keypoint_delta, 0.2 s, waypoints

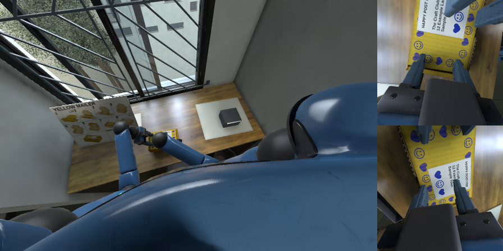R -145 779 277, -5 95 31, -15 -31 94, 50. L -244 789 291, 42 91 7, 15 1 -99, 55. Base. Camera 865, 0 89 45, 100 0 0

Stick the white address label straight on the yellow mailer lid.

R497499518506498459505521465 L501504501500499493499501502 B500500500
